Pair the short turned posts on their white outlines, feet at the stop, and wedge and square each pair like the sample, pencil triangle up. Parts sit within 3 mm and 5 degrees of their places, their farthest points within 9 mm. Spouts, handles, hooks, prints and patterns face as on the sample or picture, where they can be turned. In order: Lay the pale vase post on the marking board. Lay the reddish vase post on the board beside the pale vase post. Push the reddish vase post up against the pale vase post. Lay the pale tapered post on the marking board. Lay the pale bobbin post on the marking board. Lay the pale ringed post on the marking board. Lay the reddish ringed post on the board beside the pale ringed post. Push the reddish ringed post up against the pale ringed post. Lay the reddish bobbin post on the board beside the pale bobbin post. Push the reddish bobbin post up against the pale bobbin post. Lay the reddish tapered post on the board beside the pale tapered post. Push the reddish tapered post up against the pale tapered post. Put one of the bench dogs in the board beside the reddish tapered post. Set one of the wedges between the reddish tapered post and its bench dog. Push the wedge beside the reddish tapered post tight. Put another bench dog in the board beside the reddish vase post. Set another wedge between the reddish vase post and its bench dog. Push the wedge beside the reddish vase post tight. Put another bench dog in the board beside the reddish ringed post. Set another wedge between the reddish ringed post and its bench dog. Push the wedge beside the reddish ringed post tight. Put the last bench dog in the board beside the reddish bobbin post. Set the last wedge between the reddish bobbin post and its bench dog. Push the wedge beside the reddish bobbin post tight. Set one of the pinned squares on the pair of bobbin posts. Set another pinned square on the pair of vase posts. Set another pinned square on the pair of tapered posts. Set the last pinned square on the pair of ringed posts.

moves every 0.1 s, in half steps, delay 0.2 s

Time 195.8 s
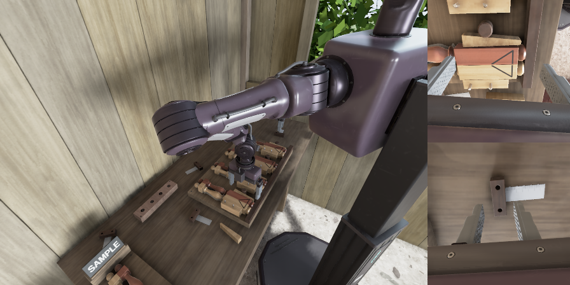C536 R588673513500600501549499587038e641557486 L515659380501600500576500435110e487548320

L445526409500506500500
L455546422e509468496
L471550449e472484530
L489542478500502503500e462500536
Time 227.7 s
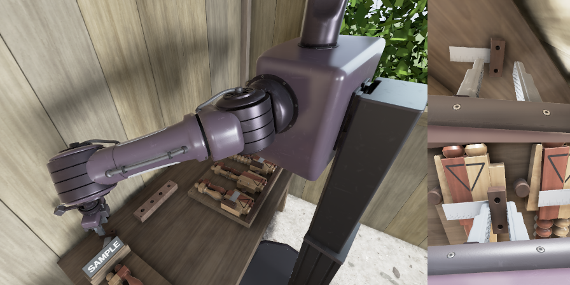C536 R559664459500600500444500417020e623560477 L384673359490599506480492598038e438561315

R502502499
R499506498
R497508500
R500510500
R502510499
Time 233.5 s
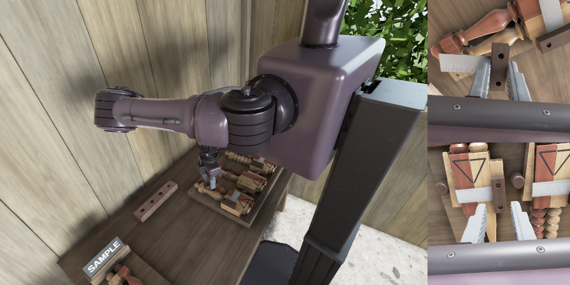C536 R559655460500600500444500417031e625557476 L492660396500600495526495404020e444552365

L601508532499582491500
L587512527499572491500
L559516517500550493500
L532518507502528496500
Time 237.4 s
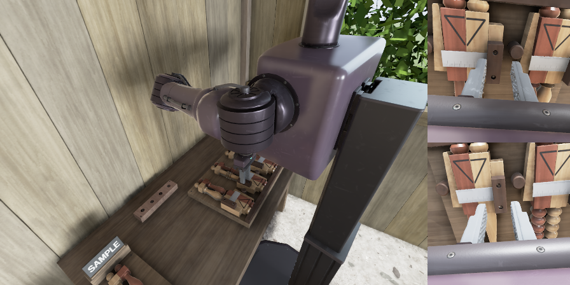C536 R559655460500600500444499417031e625557476 L521659401500599489444491418031e461551387

L498444442498500501540
L500466461498500501540
L501484480500500500540
L500494493500500500529
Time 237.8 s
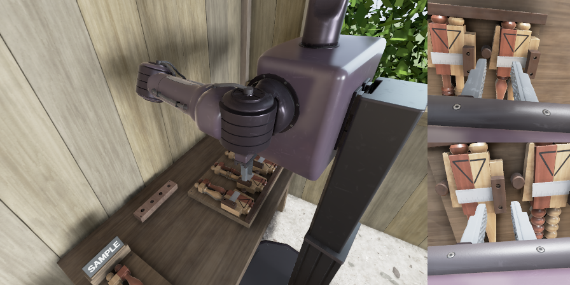C536 R559655459500600500444500417031e625557476 L521644389500599489444491418044e456545383

hold
hold
hold
hold
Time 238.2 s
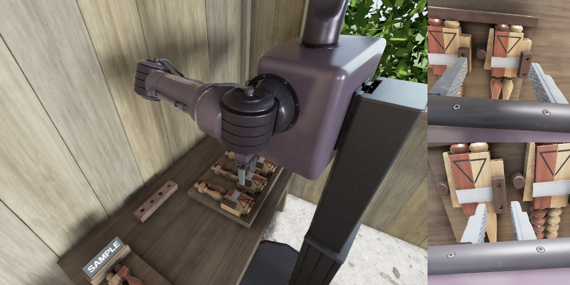C536 R559655460500600500443499417031e625557476 L521643388500599489444491418080e456544382

hold
hold
hold
hold
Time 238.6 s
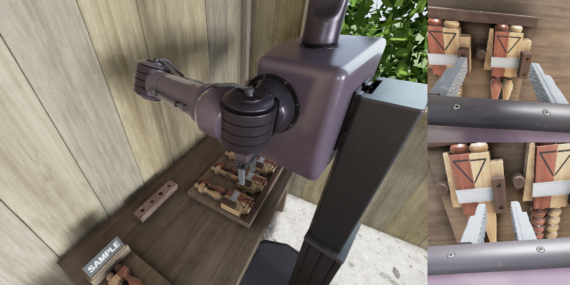C536 R559655460500600500444500417031e625557476 L521643387500599489444491418080e456544382

hold
hold
hold
hold
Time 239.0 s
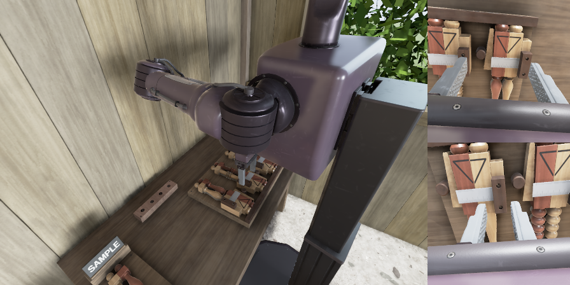C536 R559655460500600500444499417031e625557476 L521643387500599489444491418080e456544382

done
